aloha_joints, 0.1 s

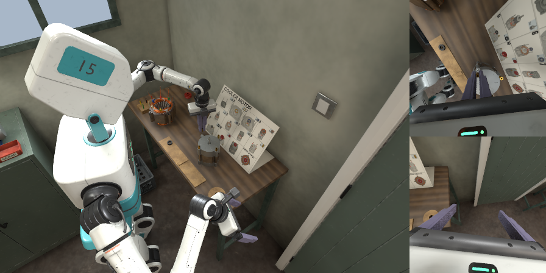R joints 34 57 -19 131 -128 95 41, 490 -297 1021, 61 3 -79, 4 -100 0, 128. L joints 92 48 -89 97 -89 92 140, 483 248 966, -1 0 -100, 100 2 -1, 9. Torso joints 383. Camera 243 -632 1891, 19 65 -73, 96 -28 0
[1.597, 0.844, -1.554, 1.693, -1.545, 1.610, 2.438, 0.07, 0.586, 0.992, -0.327, 2.284, -2.239, 1.659, 0.719, 1.00, 0.383]

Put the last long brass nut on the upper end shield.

[1.593, 0.847, -1.555, 1.695, -1.551, 1.602, 2.435, 0.00, 0.585, 0.992, -0.327, 2.284, -2.238, 1.658, 0.719, 1.00, 0.383]
